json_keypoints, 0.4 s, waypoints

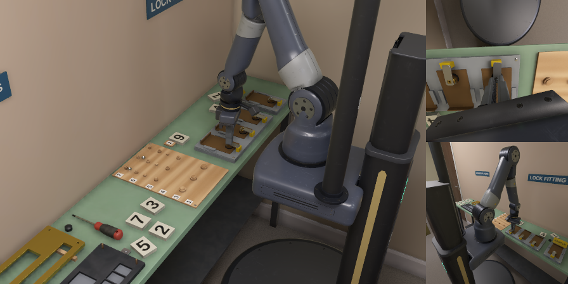R 331 -47 41, 0 0 -100, -22 97 0, 6. Base. Camera -260 1253 1008, 37 -74 -57, -89 -46 2
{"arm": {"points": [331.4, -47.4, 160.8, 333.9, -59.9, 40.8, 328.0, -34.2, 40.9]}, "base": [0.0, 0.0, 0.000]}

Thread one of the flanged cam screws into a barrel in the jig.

{"arm": {"points": [330.7, -47.7, 160.5, 333.8, -67.7, 40.4, 326.8, -27.0, 40.5]}, "base": [0.0, 0.1, 0.000]}
